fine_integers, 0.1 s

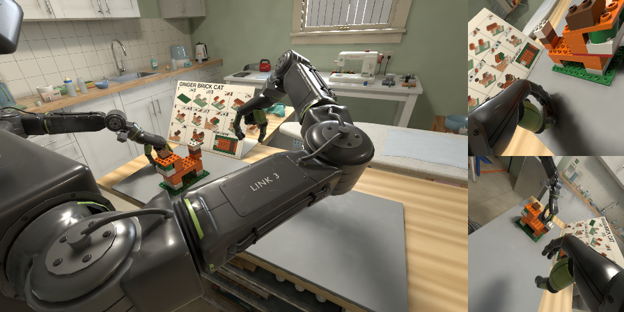R 539 -121 196, -1 1 -100, -3 100 1, 46, tips 15 16 124, 24 77 126, 6 77 125, -10 40 66, -22 39 59. L 490 262 30, 3 -2 -100, -77 64 -3, 30, tips 15 -24 125, 24 -68 126, 6 -70 125, -10 -40 66, -21 -40 59. Base. Camera 0 -407 490, 72 47 -51, 52 -86 -6
53856,-12104,19581,544,-31343,-125,4603,1489,1615,12423,2382,7690,12562,567,7745,12550,-980,3998,6604,-2172,3901,5949,49047,26174,3010,-13320,28251,-455,2959,1489,-2441,12463,2362,-6847,12566,585,-6953,12527,-977,-4010,6632,-2100,-3955,5920,0,0,0

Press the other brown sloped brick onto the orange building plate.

53858,-12115,19576,544,-31342,-128,4607,1494,1550,12372,2379,7697,12560,571,7753,12546,-985,4013,6519,-2144,3919,5909,48975,26101,3181,-13313,28252,-457,1367,1489,-2541,12463,2362,-6747,12566,685,-6953,12527,-984,-4095,6583,-2078,-3956,5922,4,10,2
